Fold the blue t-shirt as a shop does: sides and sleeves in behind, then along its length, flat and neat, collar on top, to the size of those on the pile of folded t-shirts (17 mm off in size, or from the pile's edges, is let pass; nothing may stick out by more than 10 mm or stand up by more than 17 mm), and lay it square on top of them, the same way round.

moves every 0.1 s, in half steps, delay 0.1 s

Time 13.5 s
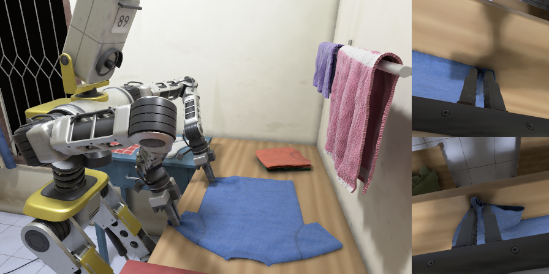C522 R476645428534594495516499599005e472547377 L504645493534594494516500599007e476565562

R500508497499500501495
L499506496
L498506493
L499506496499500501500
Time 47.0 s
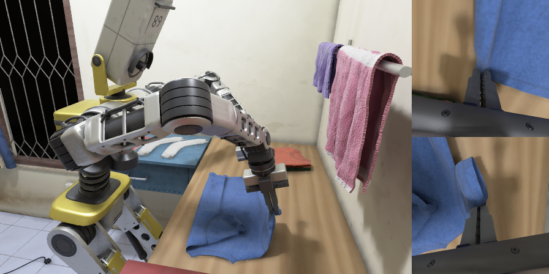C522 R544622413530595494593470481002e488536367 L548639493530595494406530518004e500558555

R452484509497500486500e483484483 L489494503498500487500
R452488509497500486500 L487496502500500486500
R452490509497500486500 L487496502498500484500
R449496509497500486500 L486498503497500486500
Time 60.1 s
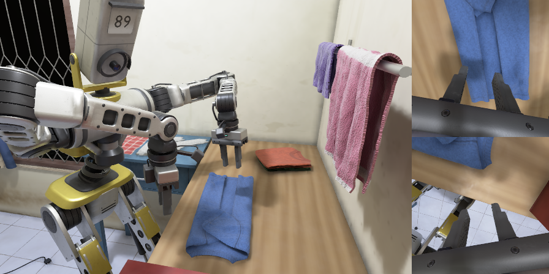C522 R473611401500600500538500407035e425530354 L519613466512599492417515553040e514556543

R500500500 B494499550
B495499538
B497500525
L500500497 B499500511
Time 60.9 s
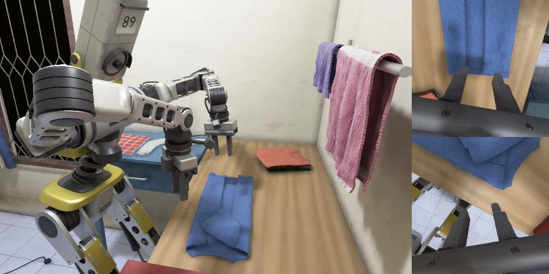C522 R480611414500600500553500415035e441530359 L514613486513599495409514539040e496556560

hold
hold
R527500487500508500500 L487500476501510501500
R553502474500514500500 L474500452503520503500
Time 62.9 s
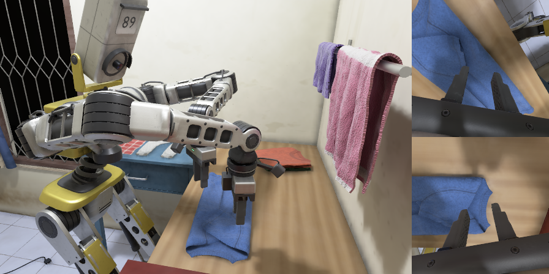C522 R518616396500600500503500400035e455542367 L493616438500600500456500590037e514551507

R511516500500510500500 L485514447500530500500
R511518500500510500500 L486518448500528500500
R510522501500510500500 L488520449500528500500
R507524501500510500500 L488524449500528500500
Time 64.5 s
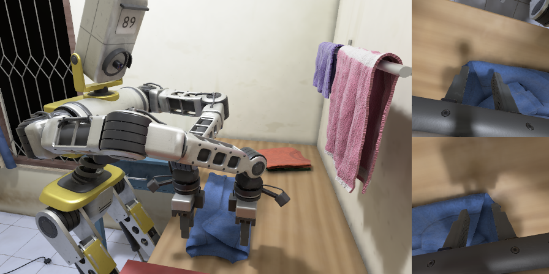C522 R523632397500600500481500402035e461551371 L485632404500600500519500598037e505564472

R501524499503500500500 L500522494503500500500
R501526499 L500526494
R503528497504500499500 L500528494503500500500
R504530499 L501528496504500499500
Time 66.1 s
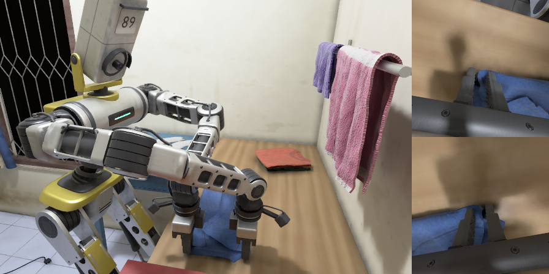C522 R524645397501600505481505402017e462560371 L485645402501600505519495598018e501571466

R500506506500500500500 L500504506500500500500
R500506506500500500496 L500504506500500500496
R500506506 L502504507
R500506506 L502504507
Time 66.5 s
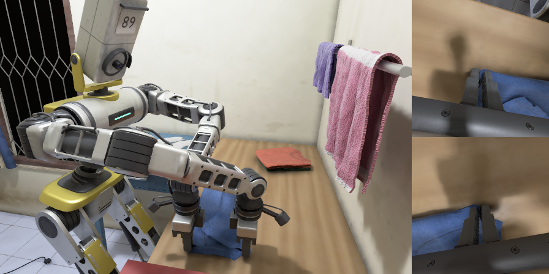C522 R524645398501600505481505402007e462560371 L485645403501600505519495598008e502571467

R500506506 L502504507
R500506506
L501504504
hold
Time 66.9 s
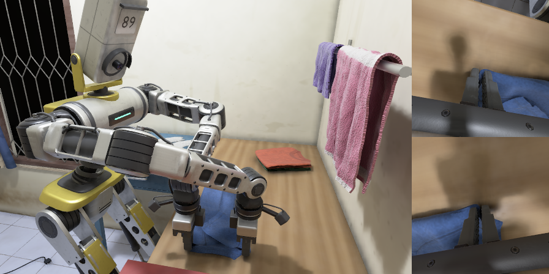C522 R524645398501600505481505402006e463560372 L486645404501600505519495598008e502571468

R500506503
hold
hold
R500490503499500501500 L501490504499500501500e504488504
R500476506496500501500 L502474507496500501500
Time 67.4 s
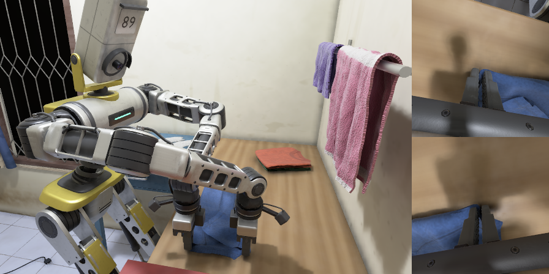C522 R524645398501600505481505402006e463560372 L486645404501600505519495598007e502571468

R500466508 L502464507496500501495
R502462510496500501500 L500462508496500501500
R503462508496500501500 L503462511496500501500
R504462513494500500500e502470516 L503462514496500501500
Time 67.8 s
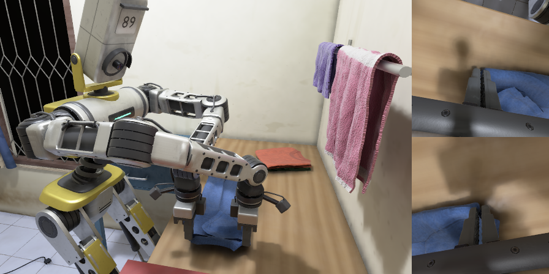C522 R524637400500600502481502402006e463556373 L486637406500600502520498598003e505566472

R502462516 L503460514496500501500
R503460517496500501500 L502460518496500501500
R505458521496500501500 L503458523496500501500
R505458527496500501500 L506458528496500501500
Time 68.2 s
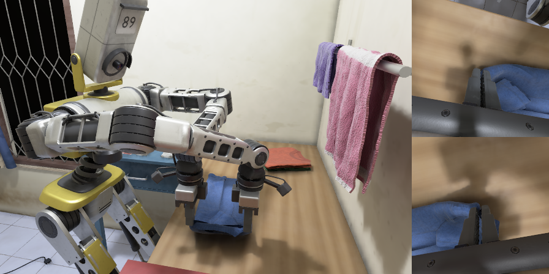C522 R525629403500600498481498402006e463550376 L487628409499600498520502598003e508561477

R505460530496500501500 L506458531496500501500
R506462531496500501500 L505460532497500500500
R508462532494500500500 L506462534497500500500
R506466534494500500500 L506464537496500501500
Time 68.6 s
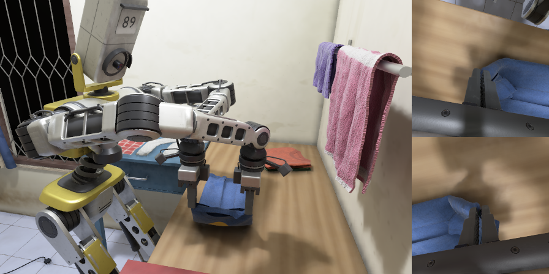C522 R526620410499600495481495402006e465546382 L488619416499600495520505598003e511556486

R506472537496500501500 L506468539496500501500
R506474537496500501500 L506470539494500500500
R506474539494500500500 L508472541494500500500
R508476544494500500500 L508474544494500503500
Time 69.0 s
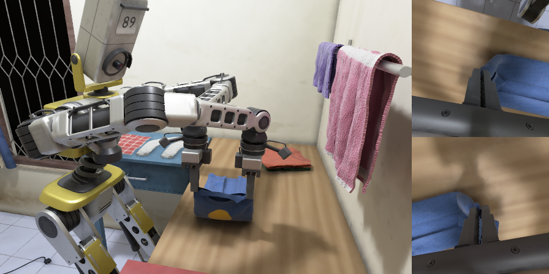C522 R528613418498600491481491402006e466543389 L490612425499600491519509598003e513553497

R508478547494500500500 L509476548494500503500
R509480548494500500500 L509478551496500501500e503490566
R509482551496500501500 L510480554496500501500e498488568
R508484549496500501500 L509484551496500501500
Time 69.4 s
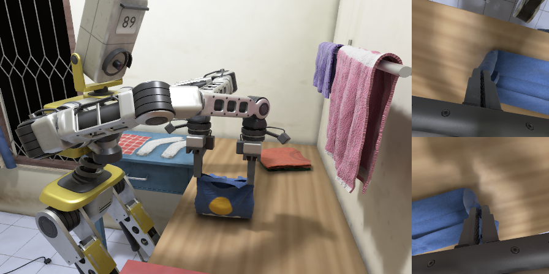C522 R530608429498599487481486403006e468543400 L492606436497599487519514597003e514551510

R505492530 L505490532
R502498510
R501500499500500500500 L500500497500500500500
hold
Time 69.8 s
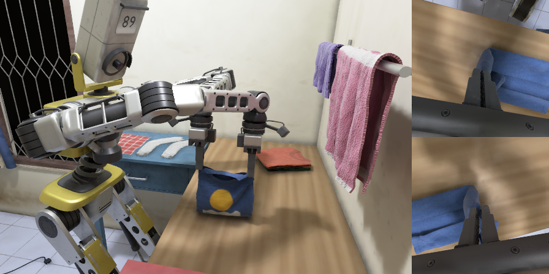C522 R531606434497599485481485403006e469544408 L492605441497599485519515597003e514550519

hold
hold
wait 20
R500500497
R499500496 L499500499 B500500502
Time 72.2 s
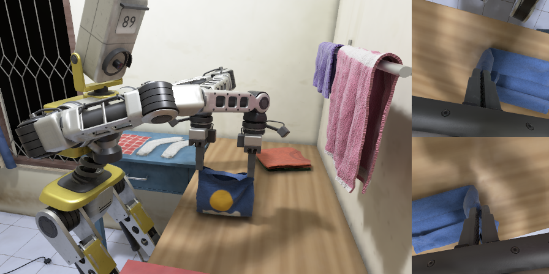C522 R531606434497599485481485403006e469544408 L493605441497599485519515597003e514550519

R499500496500502500500 L499500496 B500500505
R499500496 L499500496500502500500 B500500507
R500500492 L499500496 B500500509
R498500487500502500500 L498500493500502500500 B500500512
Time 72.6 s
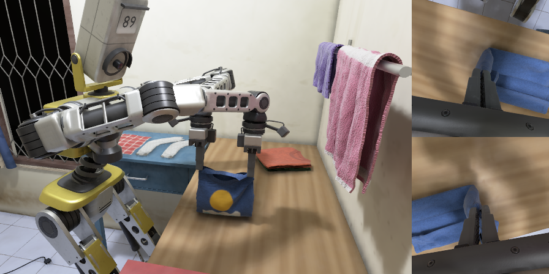C522 R531607435497599485481485403006e470544408 L493605442497599485519515597003e513550520

R497500486500504500500 L497500489500504500500 B500500514
R495500482500504500500 L496500487499506499500 B500500515
R494498477500506500500 L495500485499506499500 B500500517
R494498475499506499500 L495500482499506501500 B500500519
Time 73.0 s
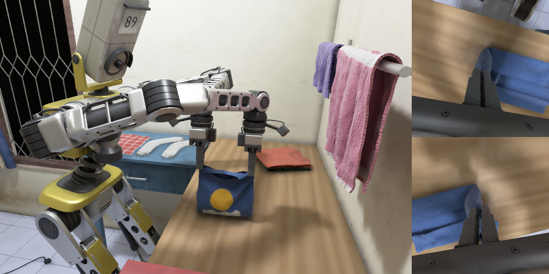C522 R531607437497599485483485403006e472543407 L493605443498599485517515597003e511550521

R494500472500506500500 L495500482499506501500 B500500520
R494500469500508500500 L494500480500506500500 B500500520
R492500468500508500500 L494498477500508500500 B500500521
R491500466500508500500 L492500476500508500500 B500500523
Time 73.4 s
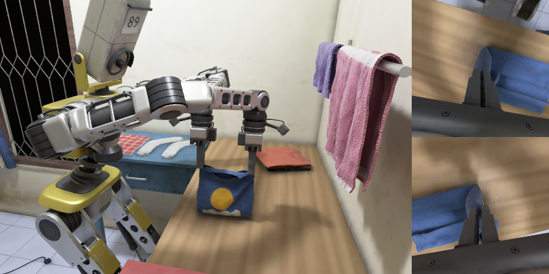C522 R531606438498599485483485403006e475541405 L493605444498599485516516597003e508550523

R492500465500508500500 L494500475500508500500 B500500523
R492500462499508501500 L494500475500508500500 B500500523
R492500462499508501500e491488472 L494500475500508500500 B500500523
R491500463500508500500e491484472 L494500475499510501500 B500500523
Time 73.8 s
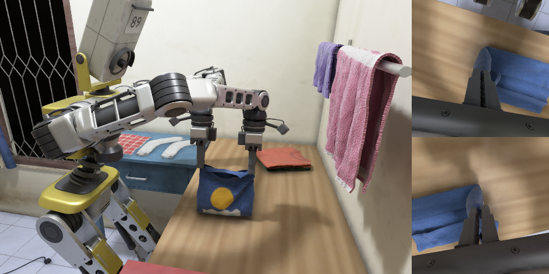C522 R532606439497599484484484402006e478539403 L493605445498599485515515598003e505550524

R491500463500510500500 L492500473499510501500 B500500522
R492500462500510500500 L492500473499508499500 B500500521
R492500462500508500500 L494500475499508499500 B500500521
R491500463500508500500 L494500475500508500500 B500500520
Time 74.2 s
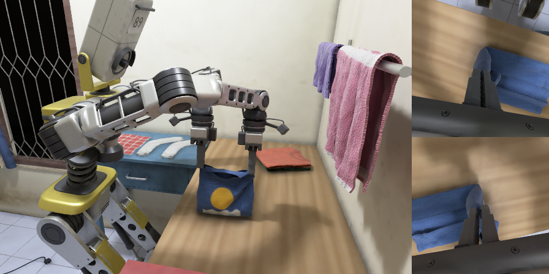C522 R532607439497599484484484403006e480536401 L493605445498599484515516598003e501551525

R491500466500508500500 L494500477500508500500 B500500518
R492500468500508500500 L494500477500508500500 B500500516
R494498469500508500500 L495500479500508500500 B500500514
R494500472500506500500 L495500482500506500500 B500500512
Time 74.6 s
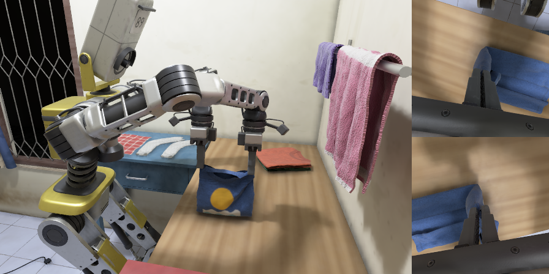C522 R531607438497599485484484403006e482534398 L493605444498599485516516597003e499551525

R495500476500504500500 L494500483500506500500 B500500510
R495500479500504500500 L495500485 B500500509
R497500483500504500500 L497500489500504500500 B500500506
R497500486500504500500 L497500492 B500500504
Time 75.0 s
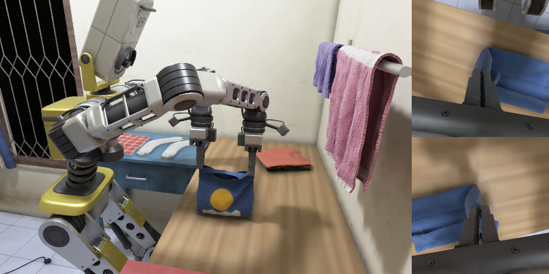C522 R531607437497599485483485403006e483533396 L493605443497599485517515597003e497551523

R498500487500504500500 L497500492499502501500
R496500487 L497498492499504501500 B500500501
R494500489500502500500 L497500492500504500500 B501500503
R496500490 L496500493 B501500505
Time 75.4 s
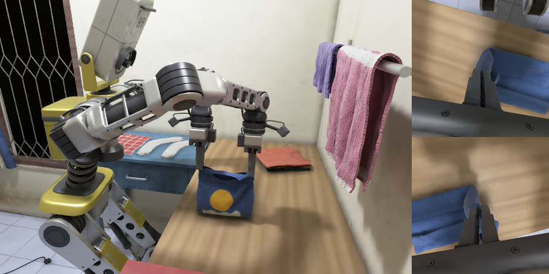C522 R531607435497599485481485403006e483533394 L493605442497599484519516597003e497551522

R496500493500502500500 L496500496 B502500508
R494498492 L494500494500502500500 B502500510
R491498489500504500500 L491500492500504500500 B502500512
R490500485 L490500487500504500500 B503500513
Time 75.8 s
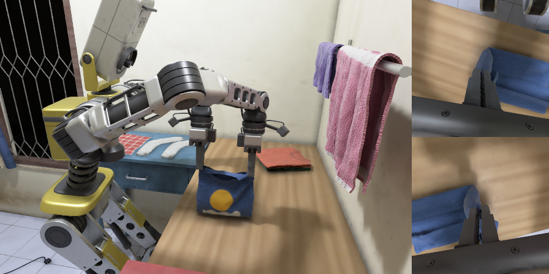C522 R531606435497599485482485403006e485532393 L493605442497599485518515597003e496551523

R488500480500504500500 L488498486500504500500 B504500515
R488502478499506501500 L490500485499506501500 B504500517
R487500476499506501500 L488500483499506501500 B504500519
R485498472500506500500 L487500482500506500500 B504500520
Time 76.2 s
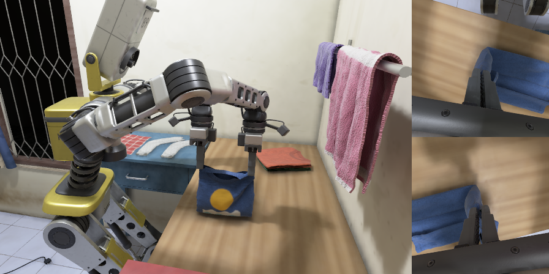C522 R531607437497599485483484403006e488531393 L493605443497599485517515597003e495551524

R485500469500508500500 L485500480499508499500 B504500521
R484500468500508500500 L484500476499508499500 B504500521
R482500466500508500500e482488472 L484500476500508500500 B505500522
R482500464500508500500 L484500476500508500500e500494475 B505500523
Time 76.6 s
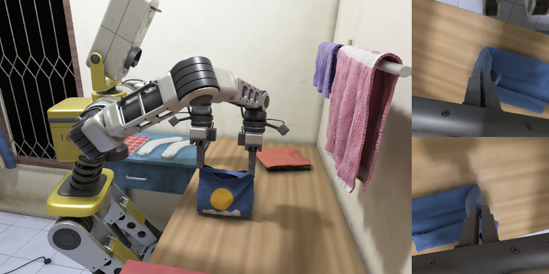C522 R531606438497599485484484403006e492529392 L493605444498599484516516597003e493551525

R482500464500508500500 L484500476500508500500e500494475 B505500524
R481500462500510500500 L483500475500508500500e500496475 B505500523
R482500461500510500500 L484500473500510500500 B505500523
R482500461500508500500 L484500473500510500500 B505501523
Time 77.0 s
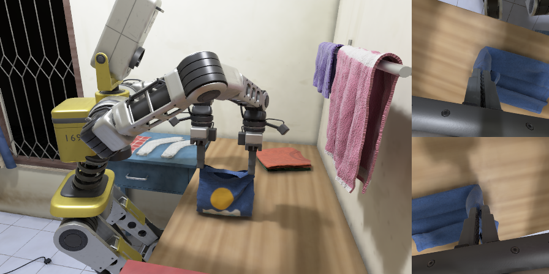C522 R532607438497599485484485402006e495527390 L493605444498599485515515598003e491550525

R481500462500508500500 L484500473499510501500 B505501522
R482498464499510501500 L485500475499508501500 B504500521
R484500462499510501500 L484500473500508500500 B504500520
R484500462500508500500 L484500473500508500500 B504500519
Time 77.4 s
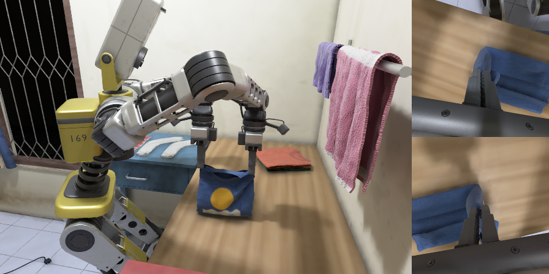C522 R532606438497599485484484402006e499527389 L493605444497599484516516598003e489551525

R485500466500506500500 L487500476500508500500 B504500518
R487500468500508500500 L487500479500508500500 B503500517
R487500471500508500500 L488498480499506499500 B503500515
R487500473499506499500 L490498482499506499500 B503500512
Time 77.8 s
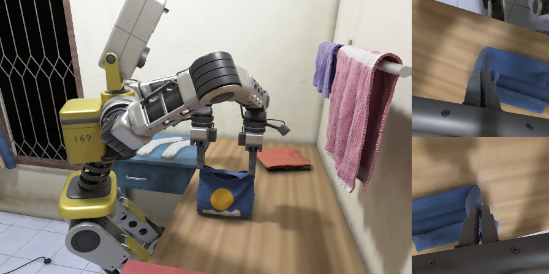C522 R532607437497599485484485403006e502527386 L493605444497599485516515597003e488551524

R490500476499506499500 L491500483500506500500 B502500510
R493500479500506500500 L493500485500506500500 B502500509
R493498482 L494500489500504500500 B501500507
R494500486499502501500 L497500492499504501500 B501500504
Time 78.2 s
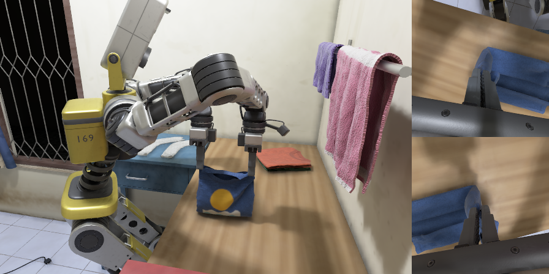C522 R531606436498599485482485403006e503527384 L493605443498599485518515597003e487550523

R497500489 L496500493 B501500502
R497500492500502500500 L497500494500502500500
R498500493 L499500496
R499500496500502500500
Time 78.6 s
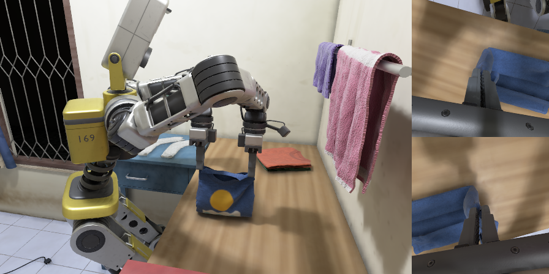C522 R531607435497599484482484403006e502528382 L493605442497599484519516597003e487551522

hold
L500500500
hold
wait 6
R502488513497500500500e507502510 L502488513497500500500
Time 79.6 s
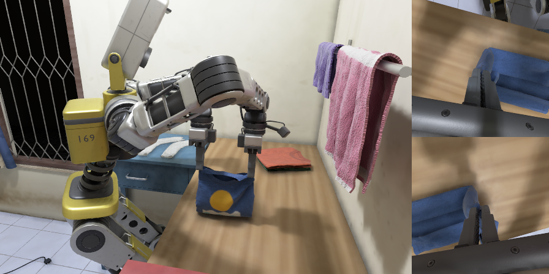C522 R531607434497599484481484403006e502528382 L493605441497599485519516597003e487551521

R505476524494500500500e515504520 L503476525494500500500
R505476530494500500500e520506525 L505476532493500502500
R505482532496500501500e522508526 L505480532494500503500
R506488534493500502500e525510532 L506486534494500503500
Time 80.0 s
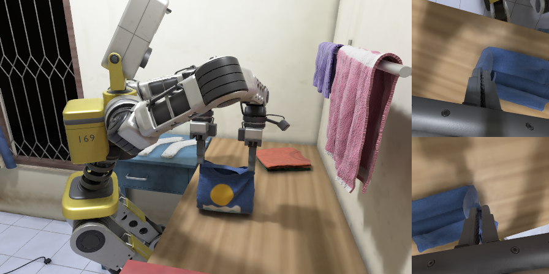C522 R531603438497598481481481404006e505529385 L493601446497598481519519596003e486550528

R506492534493500502500e523512536 L508492535494500503500
R506498537493500502500e522506543 L508498538493500502500
R506504539490500502500 L506504542490500502500
R508508544490500502500 L507508545490500502500
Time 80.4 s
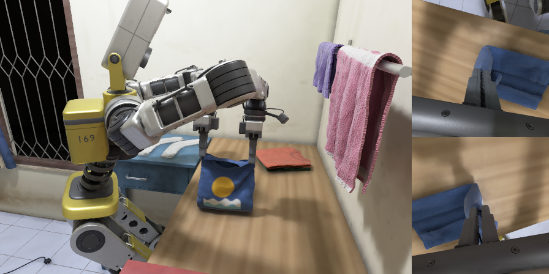C522 R533601446495597477481476405006e510531393 L495599454495597477518524595003e485551537

R511510546490500502500 L508512547490500502500
R509514545490500502500 L509514548490500502500
R508516547490500502500 L508516549490500502500
R508518547492500500500 L508518547490500502500
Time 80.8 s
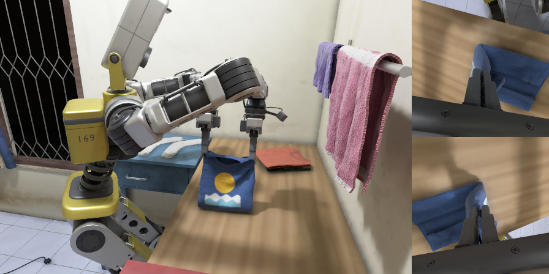C522 R535603456494595469481468407006e514531408 L497601464494595469518531593003e482557551

R508518544492500500500 L508520544490502504500
R506522539490500502500 L506522542490502504500
R508524538492498503500 L508524541490500502500
R508528538490498502500 L506528539490500502500
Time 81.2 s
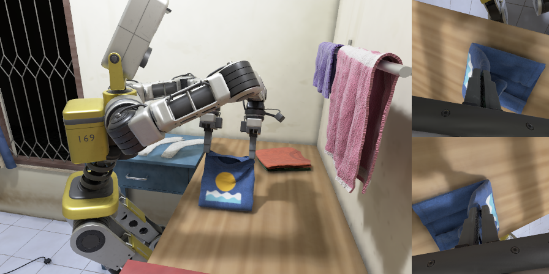C522 R536607466493592462482461410006e517535422 L498606474492592462518539590003e477564562

R508530538490500502500 L505532538490500502500
R508534535490500502500 L506536537490500502500
R506536531490500502500 L506538534490500502500
R505536527492500500500 L505538530490500502500
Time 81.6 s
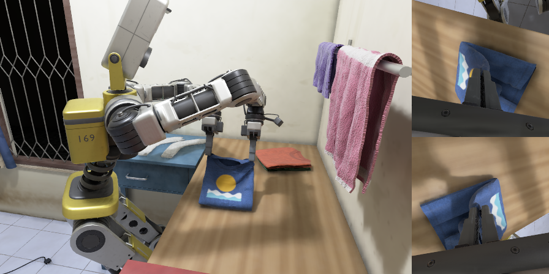C522 R538614474491589455483454413006e517542436 L500613483491589455518546587003e471571571

R505534524492500500500 L505536527490500502500
R505532521492500500500 L503534523492500503500
R503530520493500502500 L502532518493500502500
R502530516494500500500 L502532516494500500500
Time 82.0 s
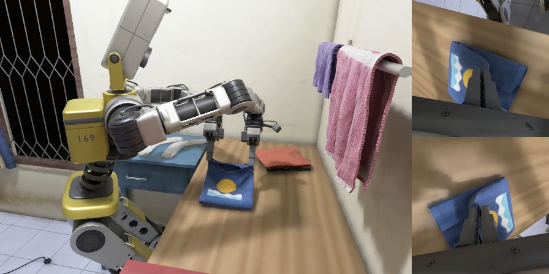C522 R539622479490585449483448416006e516550446 L501621489490585449517552584003e465578576

R502530513494500500500 L503532514496500501500
R502530510496500501500 L503532511494500503500
R502528507496500501495 L500530508493500502500
R501516504 L500518506e492506506
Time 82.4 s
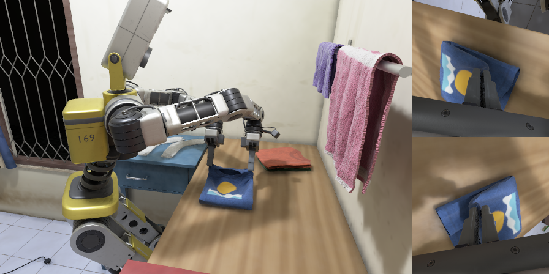C522 R539628482489583445484444419006e514558452 L501628492489583445516556581003e462583578

hold
R500500500 L501500499
hold
hold
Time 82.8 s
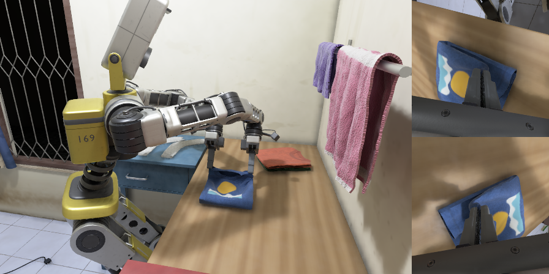C522 R539630483489582444484443419004e514560454 L501630492489582444516557580003e461583578

R500500500499500501500
hold
hold
hold
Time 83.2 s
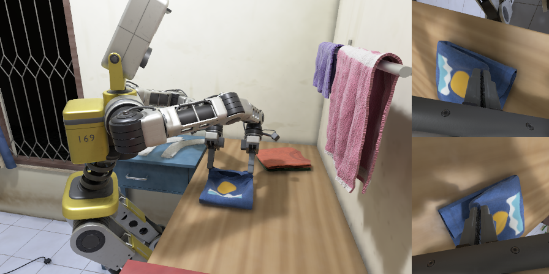C522 R539630483488582444484443420004e514560455 L501630492489582444516557580003e461583578

hold
R501500496499500499500 L497500497
R500500492497500500500 L497500494497500500500
R500500492497500500500 L497502492496500501500
R498502493496500501500 L498502493
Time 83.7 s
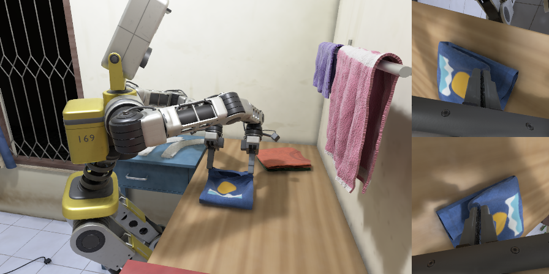C522 R539630482488581443484442420004e514560454 L501630492489581443516558580003e461584578

R498502493 L498500493497500500500
R498502493497498500500 L497500492497500500500
R500500492497500500500 L497500492497500500500
R500500492497500500500 L498502493496500501500
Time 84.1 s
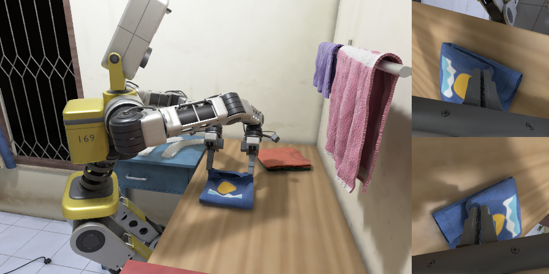C522 R539631481489580441485440421004e514560454 L500631490488580441516560579003e461585578

R498500493497500500500 L497502494
R498500493497500500500 L497500494497500500500
L497500494
hold
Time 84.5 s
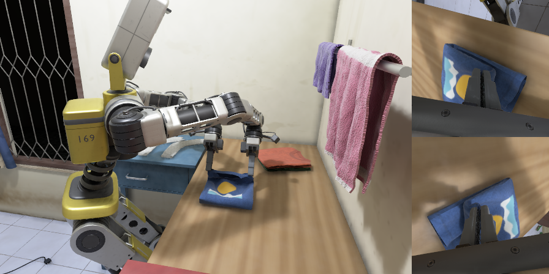C522 R539631479488579440484439422004e514560453 L500631488488579440516561577003e461585577

hold
hold
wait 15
R500500506497500500500 L502498507496500501500
R502498513496500501500 L503498514
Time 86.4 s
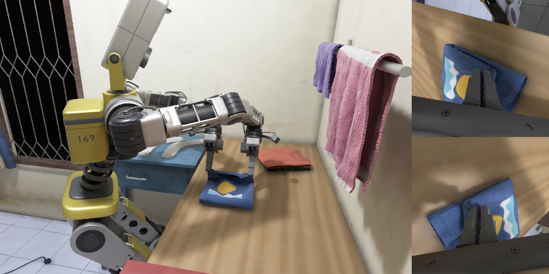C522 R539631479488579440484439423004e514560453 L500631488488579439516562577003e461586577

R502498516 L505498515493500502500
R502496513497500500500 L503496511493500502500
R500496508 L503496508493500502500
R500498506497500500512 L503498508496500501513
